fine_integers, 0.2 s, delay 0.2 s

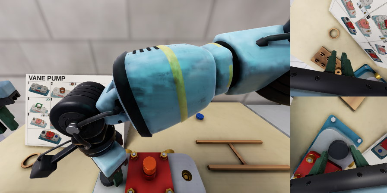R 373 93 96, 1 0 -100, 63 77 0, 59. L 441 386 185, 1 0 -100, 50 -87 0, 14. Base. Camera 236 0 406, 86 0 -51, 0 -100 0
37253,9311,9563,10543,29509,-25,5859,44132,38597,18541,30351,8094,100,1384,0,0,0

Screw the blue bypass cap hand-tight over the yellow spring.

41548,5809,12564,6022,30708,-132,5859,44112,38598,18561,30349,8095,106,1384,4,3,0
